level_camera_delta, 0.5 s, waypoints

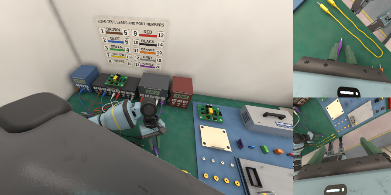R 340 123 117, 0 100 0, 89 0 -46, 110. L 40 558 199, 15 87 -47, -95 0 -32, 24. Base. Head 28 47. Camera 616, 0 73 68, 100 0 0

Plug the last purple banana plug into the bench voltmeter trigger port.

R499500500 L504504495500502500500 B500500500
